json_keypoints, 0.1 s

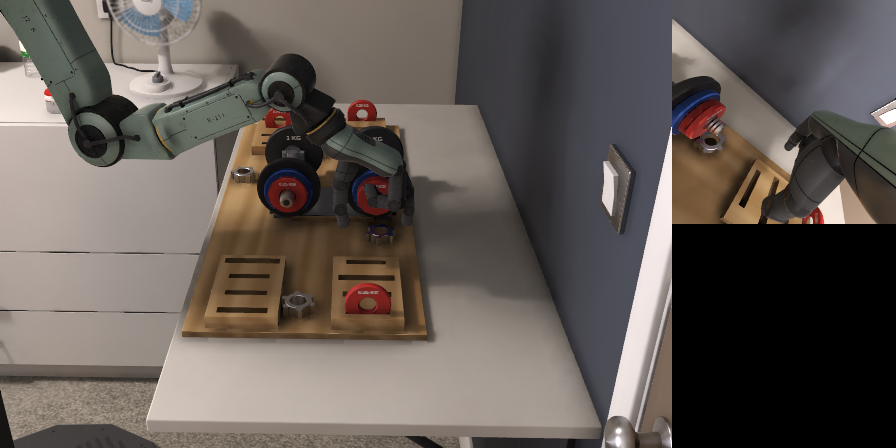R 514 -442 123, 0 -10 -99, 85 -53 5, 55, tips 19 5 149, 19 107 150, 8 52 89, -13 48 79. Base. Camera -144 -1385 738, 46 75 -48, 85 -52 1
{"arm": {"points": [514.0, -429.3, 241.9, 482.1, -421.8, 120.5, 545.5, -461.4, 124.5], "thumb": [19.2, 5.5, 148.6], "index": [19.0, 106.6, 150.1], "middle": [7.9, 52.3, 89.4], "ring": [-13.3, 48.0, 79.5]}, "base": [0.0, 0.0, 0.000]}

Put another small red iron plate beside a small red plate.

{"arm": {"points": [509.4, -435.2, 237.6, 466.1, -442.6, 119.8, 529.9, -482.0, 122.7], "thumb": [18.5, 5.3, 148.6], "index": [19.0, 106.9, 150.1], "middle": [7.9, 52.3, 89.8], "ring": [-13.3, 48.1, 79.6]}, "base": [0.1, 0.0, 0.001]}
